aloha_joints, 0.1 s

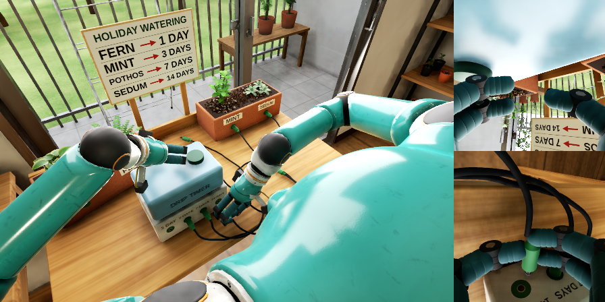R joints 70 42 -69 133 54 -69 4, 305 41 33, 7 51 -86, -15 86 49, 3, tips 0 -11 127, 12 6 129, -12 12 132. L joints 58 67 -30 135 65 -68 -60, 462 110 187, 50 -50 -71, 70 71 -1, 26, tips 0 22 130, 12 -21 130, -12 -21 130. Torso joints 446. Base. Camera 6 221 616, 61 -38 -70, -55 -83 -2
[1.019, 1.161, -0.523, 2.352, 1.130, -1.191, -1.044, 0.21, 0.000, 0.022, 0.130, 0.012, -0.021, 0.130, -0.012, -0.021, 0.130, 1.220, 0.738, -1.199, 2.316, 0.935, -1.201, 0.074, 0.02, 0.000, -0.011, 0.127, 0.012, 0.006, 0.129, -0.012, 0.012, 0.132, 0.446, 0.000, 0.000, 0.000]

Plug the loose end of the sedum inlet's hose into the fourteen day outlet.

[1.019, 1.161, -0.523, 2.352, 1.130, -1.191, -1.044, 0.21, 0.000, 0.022, 0.130, 0.012, -0.021, 0.130, -0.012, -0.021, 0.131, 1.220, 0.738, -1.199, 2.315, 0.935, -1.200, 0.074, 0.00, 0.000, 0.003, 0.118, 0.012, -0.004, 0.123, -0.012, -0.003, 0.123, 0.446, 0.000, 0.000, 0.000]
